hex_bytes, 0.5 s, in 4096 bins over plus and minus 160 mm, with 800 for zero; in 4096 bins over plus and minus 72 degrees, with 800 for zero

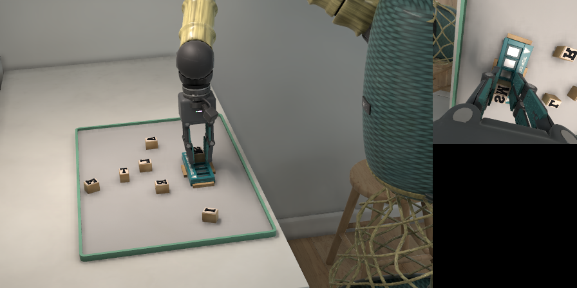R -62 788 1514, 0 100 0, -98 0 -18, 29. Camera 840, -1 45 89, 100 3 0

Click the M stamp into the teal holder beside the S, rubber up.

7FD804894800800800D24
